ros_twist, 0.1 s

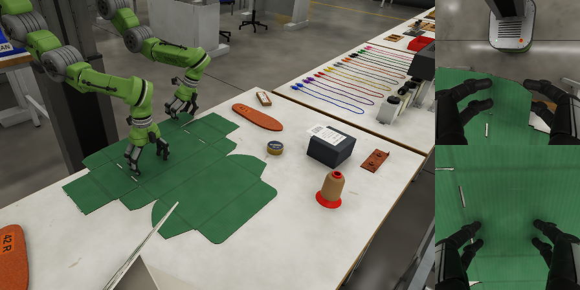R 570 -70 17, 1 1 -100, 0 100 1, 90, tips 18 -53 147, 18 53 147, -18 53 147, -18 -53 147. L 407 190 8, -18 -29 -94, -6 96 -28, 46, tips 18 31 131, 18 -31 131, -18 -31 130, -18 32 131. Base. Camera 1258 -470 663, -55 58 -60, 71 70 3

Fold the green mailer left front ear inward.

right_twist: {linear: {x: 0.000, y: 0.000, z: 0.000}, angular: {x: 0.00, y: 0.00, z: 0.00}}
right_gripper: {position: 0.091}
right_thumb: {thumb_x: 0.000, thumb_y: 0.000, thumb_z: 0.000}
right_index: {index_x: 0.000, index_y: 0.000, index_z: 0.000}
right_middle: {middle_x: 0.000, middle_y: 0.000, middle_z: 0.000}
right_ring: {ring_x: 0.000, ring_y: 0.000, ring_z: 0.000}
left_twist: {linear: {x: -0.003, y: -0.045, z: 0.084}, angular: {x: 0.10, y: -0.01, z: -0.02}}
left_gripper: {position: 0.046}
left_thumb: {thumb_x: 0.000, thumb_y: 0.000, thumb_z: 0.000}
left_index: {index_x: 0.000, index_y: 0.000, index_z: 0.000}
left_middle: {middle_x: 0.000, middle_y: 0.000, middle_z: 0.000}
left_ring: {ring_x: 0.000, ring_y: -0.012, ring_z: 0.002}
cmd_vel: {linear: {x: 0.000, y: 0.000}, angular: {z: 0.00}}
